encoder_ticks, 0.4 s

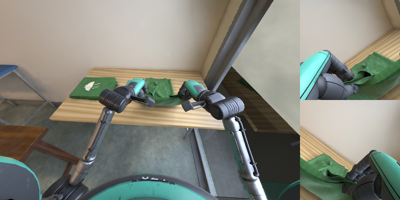R joints -1 19 -10 139 14 -66 16, 445 -127 1075, 43 21 -88, 87 15 46, 0, tips 15 36 125, 21 51 126, 3 50 127, -12 47 122, -27 49 109. L joints 6 10 -24 135 -2 -72 21, 448 51 1076, 41 -20 -89, -89 15 -44, 0, tips 15 -36 125, 21 -52 126, 4 -52 126, -12 -48 122, -28 -49 109. Torso joints 360. Base. Head 3 46. Camera 88 5 1418, 68 3 -73, 5 -100 0
2033,2263,1936,3629,2202,1298,2233,0,15,36,125,21,51,126,3,50,127,-12,47,122,-27,49,109,2113,2160,1772,3579,2028,1229,2286,0,15,-36,125,21,-52,126,4,-52,126,-12,-48,122,-28,-49,109,360,0,0,2048,2081,2568

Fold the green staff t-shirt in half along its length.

2035,2263,1936,3628,2202,1296,2233,0,21,80,99,19,26,113,5,35,118,-12,47,122,-27,49,109,2114,2161,1772,3578,2029,1228,2285,0,22,-81,99,18,-25,112,5,-39,119,-12,-47,121,-27,-50,109,360,51,-2,2047,2081,2568
